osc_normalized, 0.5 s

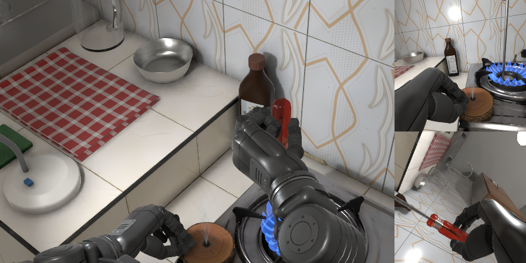R 785 54 273, 98 20 -4, -20 98 1, 17, tips 16 30 124, 25 63 126, 6 63 125, -10 43 56, -22 41 51. L 690 167 31, 49 -42 -76, -87 -32 -38, 0, tips 14 -42 123, 22 -51 126, 4 -50 125, -13 -51 122, -28 -53 109. Base. Camera 250 -223 812, 58 45 -67, 57 -82 -6

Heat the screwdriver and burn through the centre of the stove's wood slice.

[0.000, 0.000, 0.000, 0.000, 0.000, 0.000, 0.95, 0.000, 0.000, 0.000, 0.000, 0.000, 0.000, 0.000, 0.000, 0.000, 0.000, 0.000, 0.000, 0.000, 0.000, 0.000, 0.000, 0.000, 0.000, 0.000, 0.000, 0.000, 1.00, 0.000, 0.000, 0.000, 0.000, 0.000, 0.000, 0.000, 0.000, 0.000, 0.000, 0.000, 0.000, 0.000, 0.000, 0.000, 0.000, 0.000, 0.000]
